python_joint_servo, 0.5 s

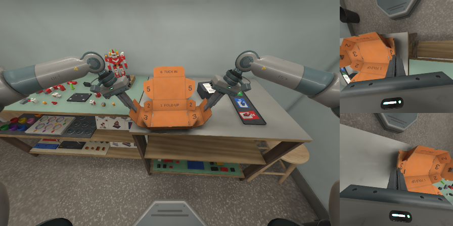R joints 90 51 -82 108 -76 80 -124, 577 -195 93, -1 37 -93, -1 93 37, 2. L joints 93 51 -86 109 -75 77 -122, 572 191 91, 0 -37 -93, -2 93 -37, 2. Torso joints 550. Base. Head 0 45. Camera 136 0 498, 71 0 -71, 0 -100 0
right.servo_j([1.573, 0.889, -1.435, 1.879, -1.319, 1.388, -2.169])
right.gripper.move(0.002)
left.servo_j([1.616, 0.896, -1.500, 1.906, -1.312, 1.340, -2.124])
left.gripper.move(0.002)
torso.move(0.550)
base.move(0.000, 0.000, 0.000)
head.move(0.001, 0.784)

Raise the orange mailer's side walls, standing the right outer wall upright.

right.servo_j([1.703, 0.624, -1.495, 1.714, -1.377, 1.569, -2.034])
right.gripper.move(0.000)
left.servo_j([1.746, 0.617, -1.564, 1.713, -1.348, 1.522, -2.034])
left.gripper.move(0.000)
